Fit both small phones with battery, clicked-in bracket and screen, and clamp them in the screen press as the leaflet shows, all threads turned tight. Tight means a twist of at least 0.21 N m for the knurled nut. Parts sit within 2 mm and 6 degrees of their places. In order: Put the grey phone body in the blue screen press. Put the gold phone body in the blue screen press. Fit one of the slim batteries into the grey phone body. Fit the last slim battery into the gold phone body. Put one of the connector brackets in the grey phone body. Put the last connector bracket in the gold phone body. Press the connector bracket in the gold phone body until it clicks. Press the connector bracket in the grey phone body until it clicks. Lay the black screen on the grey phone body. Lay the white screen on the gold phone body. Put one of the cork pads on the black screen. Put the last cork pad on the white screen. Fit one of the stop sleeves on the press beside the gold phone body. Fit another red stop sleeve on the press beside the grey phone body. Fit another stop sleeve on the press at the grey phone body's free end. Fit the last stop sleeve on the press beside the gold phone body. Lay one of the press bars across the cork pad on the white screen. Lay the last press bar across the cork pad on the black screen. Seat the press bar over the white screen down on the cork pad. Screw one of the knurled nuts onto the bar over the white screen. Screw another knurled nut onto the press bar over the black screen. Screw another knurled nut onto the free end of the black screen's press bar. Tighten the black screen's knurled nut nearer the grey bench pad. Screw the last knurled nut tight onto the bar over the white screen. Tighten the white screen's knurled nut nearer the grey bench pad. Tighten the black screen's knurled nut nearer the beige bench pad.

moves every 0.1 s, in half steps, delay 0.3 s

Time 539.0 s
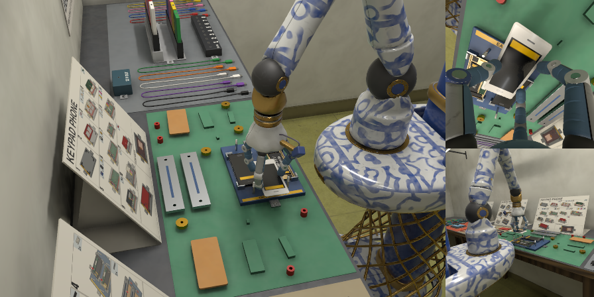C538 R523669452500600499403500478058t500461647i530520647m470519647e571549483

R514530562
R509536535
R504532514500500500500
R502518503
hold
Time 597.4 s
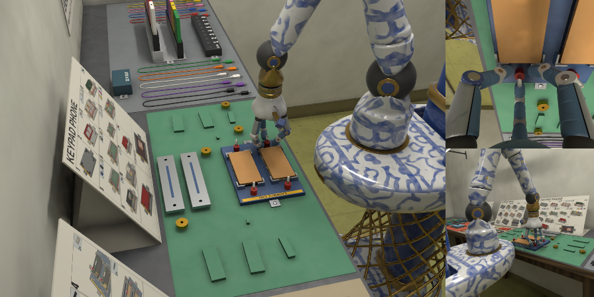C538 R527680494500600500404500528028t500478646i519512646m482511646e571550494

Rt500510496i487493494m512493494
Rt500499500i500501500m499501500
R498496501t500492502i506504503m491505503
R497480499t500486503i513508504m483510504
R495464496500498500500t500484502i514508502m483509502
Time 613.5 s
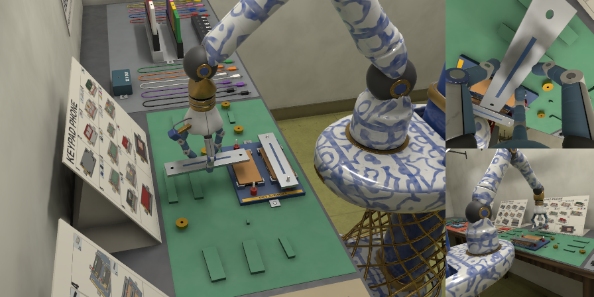C538 R489670463500600500487500599049t500459647i525514645m476514646e552558478

R554498513500592500500
R552498514502592499500
R551498512502588499500
R544500509502578499500
R539502508502566499500
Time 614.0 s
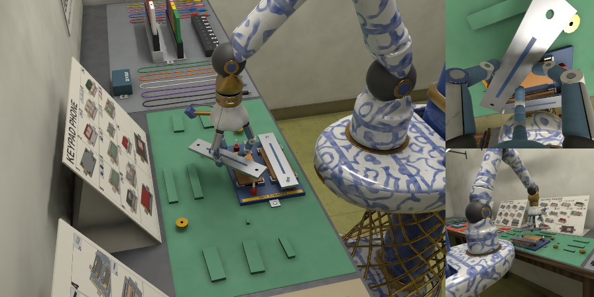C538 R504669466500600500569500573049t500459647i525514645m476514646e564553476

R529508507500548500500
R518514505500530500500
R508510502502516499500
hold
R500498500500500500500
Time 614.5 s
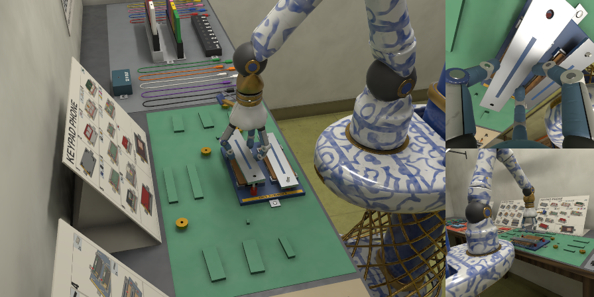C538 R513672468500600500597500526049t500459647i525514645m476514646e569551475

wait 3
R501500502
R501504504
R501510504
R501518502
R502520499e486506485
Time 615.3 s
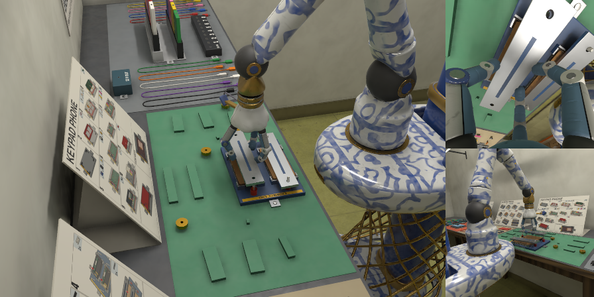C538 R514672469500600500597500523049t500459647i525514645m476514646e569551475

R500520500e487506484
R500518500e490506488
R500512500e493504490
hold
hold
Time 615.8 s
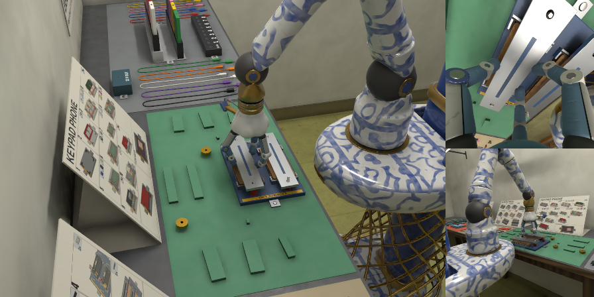C538 R514678469500600500597500523049t500459647i525514645m476514646e565553472

hold
R500500500t500506499i500497499m501497499
Rt500501500i499500500m501500500
Rt500499500i501500500m499500500
Rt500498500i502500500m498500500
Rt500498500i503500500m497501500
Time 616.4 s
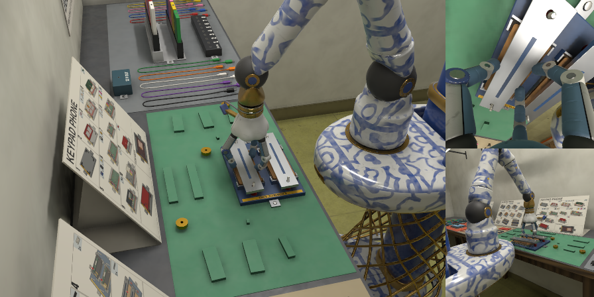C538 R514679469500600500597500523050t500459647i525515645m476515646e564553471

Rt500497500i503501500m497501500
Rt500496500i510505501m491504501
Rt500499500m491505501
Rt500501500
Rt500503500m495502500
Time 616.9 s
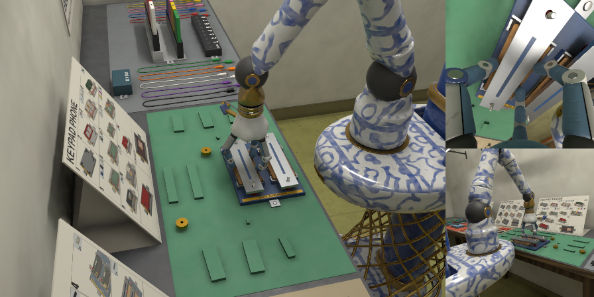C538 R514679469500600500597500523057t500455647i528516646m473516646e564553471

R500498500t500504500m496502500
R500496500
R500490500m499501500e509498496
R501484502e516494495
R501484502m501500500e513494498
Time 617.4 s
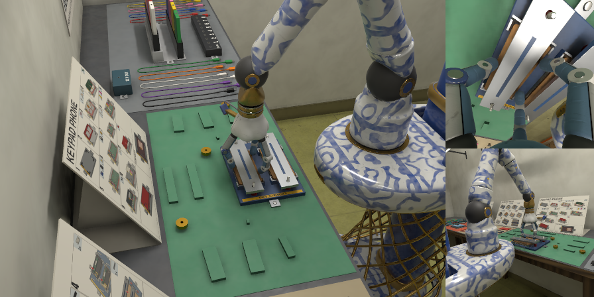C538 R514679469500600500597500523068t500457647i536521646m464521646e565553471

hold
hold
hold
hold
R499484506500488500500t500503500i498499500m502498500
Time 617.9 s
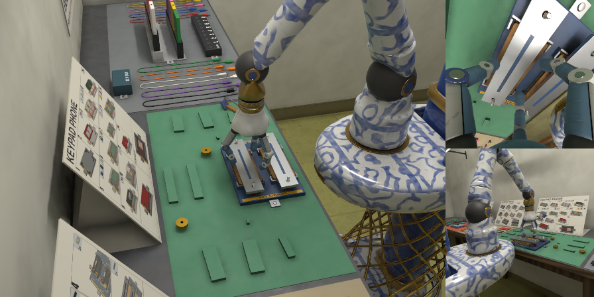C538 R514676469500600500597500524068t500458647i536521646m464521646e567552471

R498470511500472500500t500509500i493496500m507496500
R498472518500452500500t500512500i490494500m510494500
R496482527500434500500t500511500i490494500m510494500
R495490532499422498500t500506500i496498500m504497500
R494492535499414498500t500503500i497498500m504498500
R494496535499410498500t500505498i495497498m505497498
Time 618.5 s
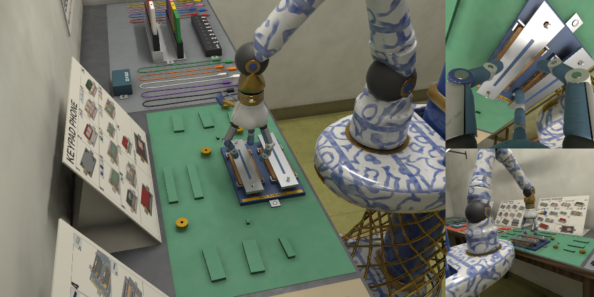C538 R513671472500600500587500550050t500468647i529516647m471517647e570550475

R495500537500408500500t500501500i498499500m502499500
R495500537500408500500
R495500537499410498500t500498501
R495500537499410498500t500499500
R495500537498408501500
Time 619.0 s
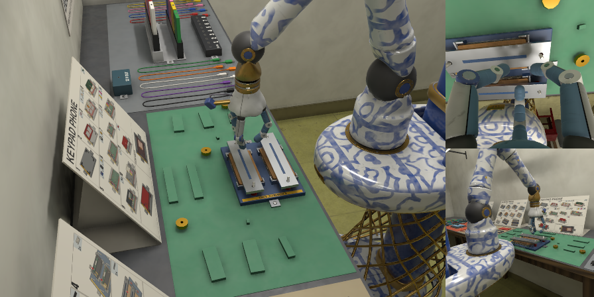C538 R512670482500600500521500598037t500474646i523513646m477513646e569550481

R497500535498410501500
R495500537500410500500
R494500535500408500500
R494500535499408498500
R495500537500408500500
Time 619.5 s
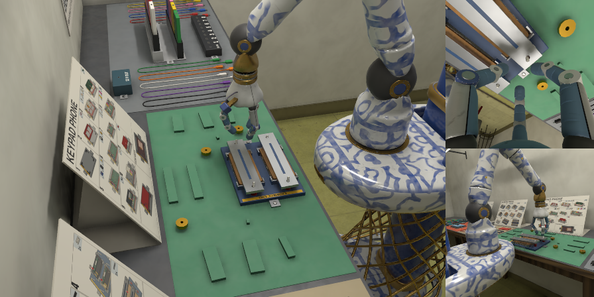C538 R510670492500600500439500579039t500473647i524514646m476514646e568550486

R495500537500408500500
R495502537500410500500
R495506537500410500500
R495512537500410500500
R494516535500412500500
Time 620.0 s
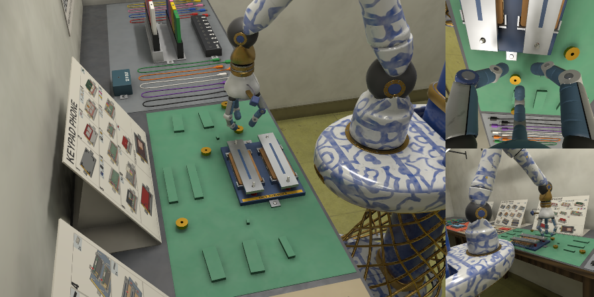C538 R509670503500600500400500503039t500473647i524514646m476514646e566551492

R495522529500422500500
R498528525500434500500
R498532518500456500500
R498530508500478500500
R499518503500490500500
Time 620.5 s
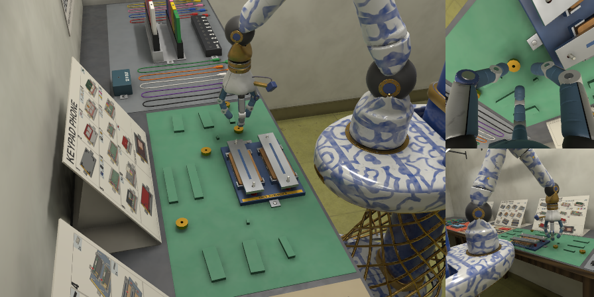C538 R508674512500600500428500430039t500473647i524514646m476514647e562554499

hold
R500500500
hold
hold
hold
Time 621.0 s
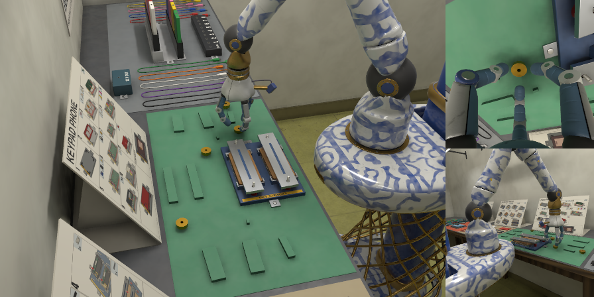C538 R507680514500600500441500419039t500472647i524514646m476514647e559556501

R502482496500502500500t500494500i505503500m495503500
R507464488500506500500t500489500i510506500m490506500
R519456471500518500500t500487500i511507500m489506500
R528460451500530500500i508505500
R538474430500538500500
R546488417500546500500
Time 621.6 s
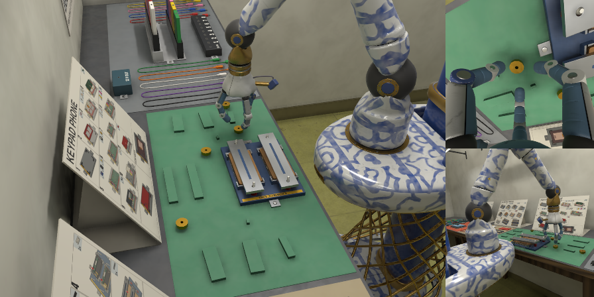C538 R509673511500600500436500424058t500463647i532518647m468518647e565552498

R550496412500550500500
R548498413499548498500
R541500423499542498500
R535504436499536498500
R525514457499524498500
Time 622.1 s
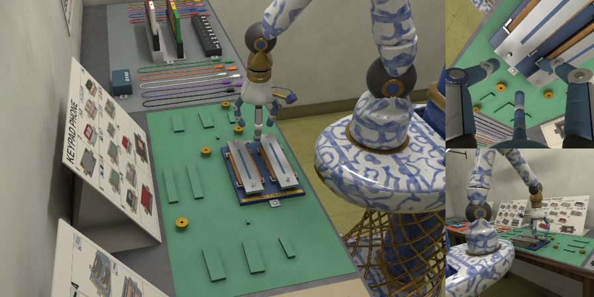C538 R522669488499600500410500457067t500458647i536521647m464520647e577547488

R514520477499512498500
R503512491497506499500
R501504497
R500500500500500500500
hold
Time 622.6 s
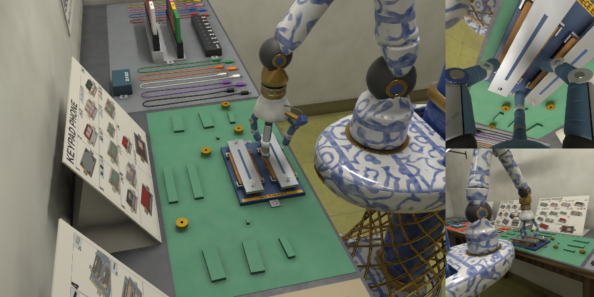C538 R527673478500600500403500476067t500458647i536521647m464520647e578547485

hold
R500508500
R500516500
R500520500
R500518500
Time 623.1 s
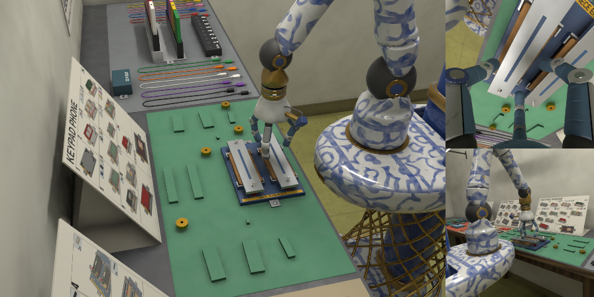C538 R527673478500600500403500476067t500458647i536521647m464520647e577547485

R500514500
R500510500
hold
hold
R500500500
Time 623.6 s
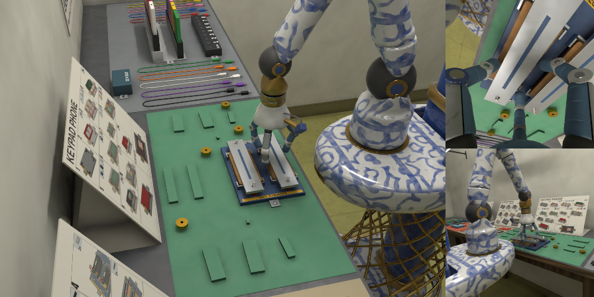C538 R527678478500600500403500476067t500458647i536521647m464520647e573549485

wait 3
Rt500504500i497498500m504498500
Rt500510500i492495500m508495500
Rt500512500i490494500m511494500
Rt500498500i490494500m511494500
Rt500502499i495497500m504497500
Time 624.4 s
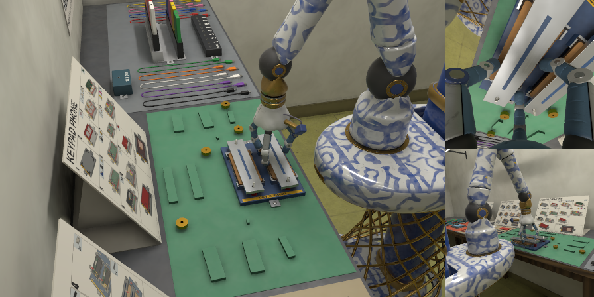C538 R527678478500600500403500476063t500460647i534520647m466519647e573549485

Rt500506498i497498498m502498498
Rt500510498i497497498m503497498
hold
Rt500508498i496496498m505497498
Rt500507499i495496498m506496498
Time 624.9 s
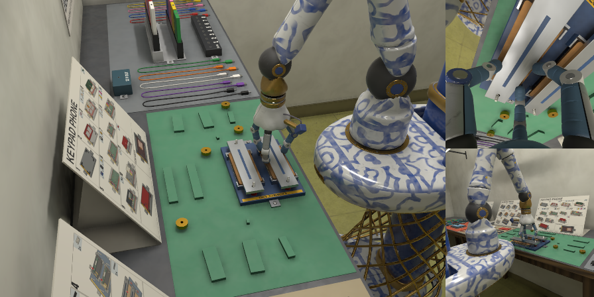C538 R527678478500600500403500476047t500464647i525515646m475515646e573549485

Ri494495498
Ri495496498
Rt500503499i500498500m499498500
Rt500497500i508502501m492502501
Rt500494501i512504502m488504502
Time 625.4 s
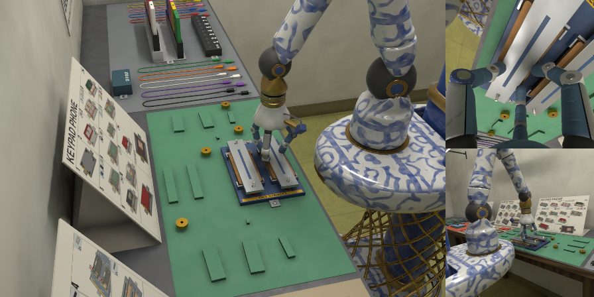C538 R527678478501600500403500476040t500468646i522515645m479515645e573549485

Rt500493501i512504502m488505502
Rt500493501i506503501m493503501
Rt500493501
Rt500494501
hold
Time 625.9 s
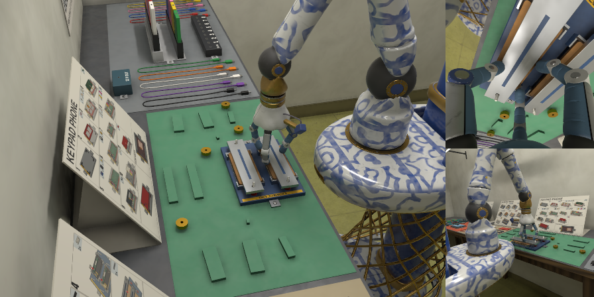C538 R527678478500600500403500476058t500464646i533519647m468519647e573549485

R500498500t500501500
R500496500t500503500
R500494500
R500492500
R500486500
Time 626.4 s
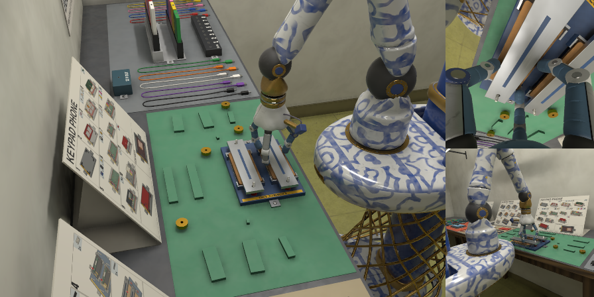C538 R527678478500600500403500476062t500460647i533519647m467519647e573549485

R500484500
R501490502
hold
hold
hold
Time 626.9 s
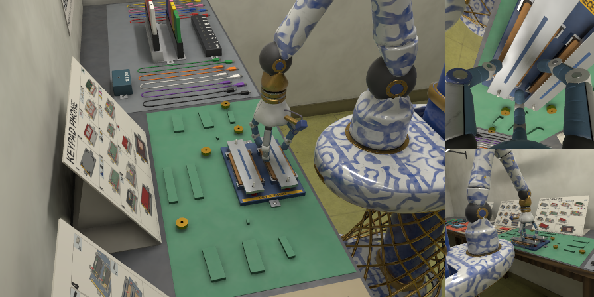C538 R527675478500600500403500476061t500462647i533519647m467519647e576548485

hold
hold
R497500499
hold
R500500500
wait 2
R495486508500490500500t500505500i496498500m504498500
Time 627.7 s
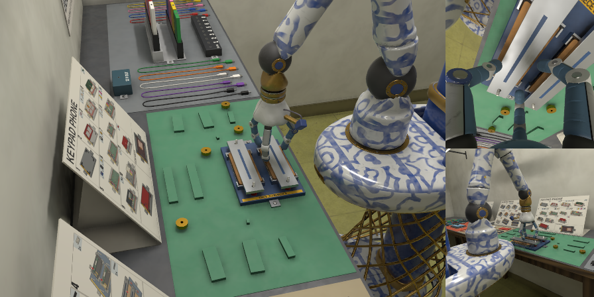C538 R527675478500600500403500476061t500462647i533519647m467519647e576548485

R491472515500476500500t500506500i491495500m509495500
R487474528500458500500t500506500i495497500m505497500
R477484539500440500500t500506500i495497500m505497500
R472494549500426500500t500504499i496498499m504498499
R471498555500416500500t500511496i486492495m514492495
R470500556500412500500t500503499i497498499m503498499
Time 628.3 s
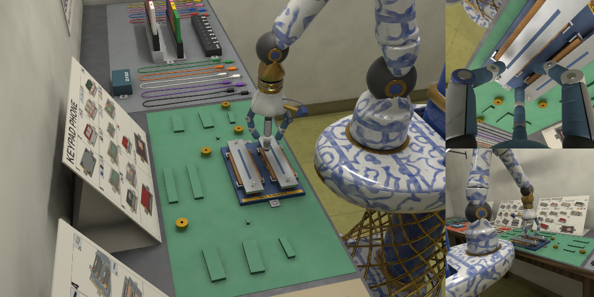C538 R524670484500600500415500448046t500469647i527515647m473515647e578547487

R470502556500412500500t500508498i492495497m509495497
R470502556500412500500t500496502i506503502m495503502
R470502556500412500500i505503502m495503502
R470506553501416502500
R472514552501418502500
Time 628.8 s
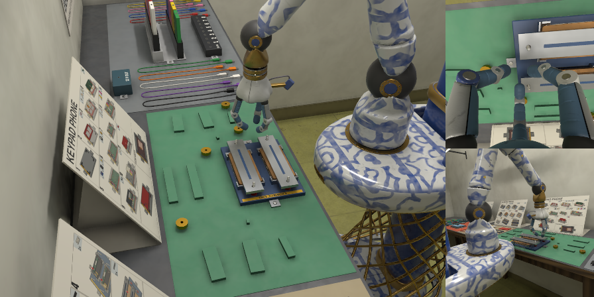C538 R515670499500600499481499402027t500477645i518510644m482510644e572549493

R476526547500428500500
R481536536500442500500
R487536520501464502500
R494530509501484502500
R499518503
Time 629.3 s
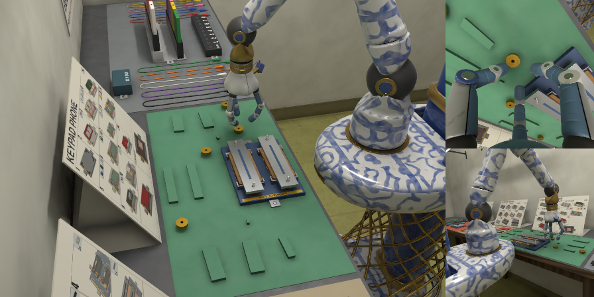C538 R509674512501600499545499411039t500472646i523513646m476513646e565553501

hold
hold
hold
R500496500500490500500
R500492500500478500500
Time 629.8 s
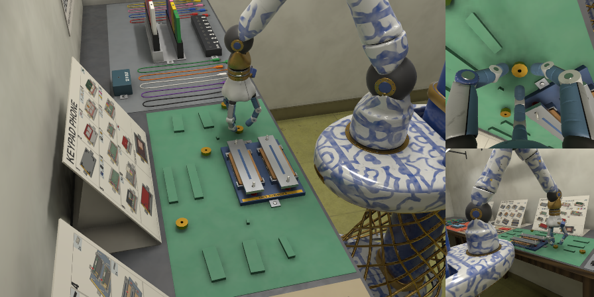C538 R508680514500600500556500417039t500472647i523514646m476513646e560556505

R500496500498476501500
R500504500498482501500
R500506500500490500500
hold
hold
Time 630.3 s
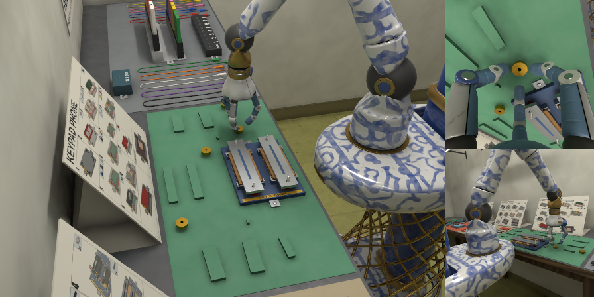C538 R508679514500600500568500426039t500472647i523514646m476513646e561556506

R501506502
R503516501
R503520501
R500518500
R500514500
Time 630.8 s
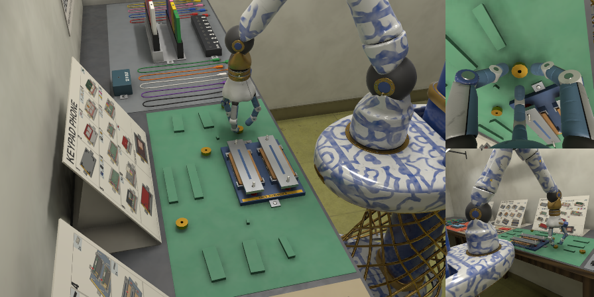C538 R508682514500600500569500427039t500472647i523514646m476513646e560557507

R500510500
R500504500500498500500
hold
hold
Rt500503500i498499500m502499500
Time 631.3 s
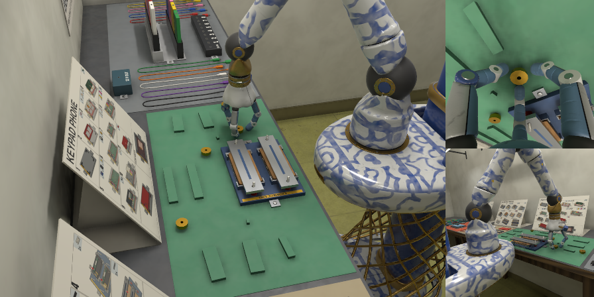C538 R508685514500600500569500428039t500472647i523514646m476513646e557558508

Rt500505500i496498500m504498500
Rt500505500
Rt500505500i496498500m504498500
Rt500505500i496498500m504498500
Rt500505500i496498500m504498500
Rt500505500i496498500m504498500
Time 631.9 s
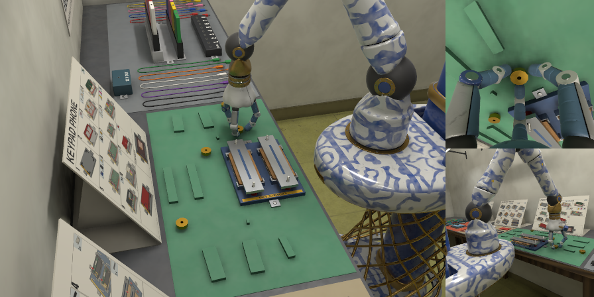C538 R508685514500600500569500428031t500477646i520512646m480512646e557558508

Rt500501500i499499500m501499500
Rt500505497i494496497m506496497
Rt500510495i488493494m512493494
Rt500513494i485491492m515491492
Rt500511495
Rt500507497i490494495m510495495
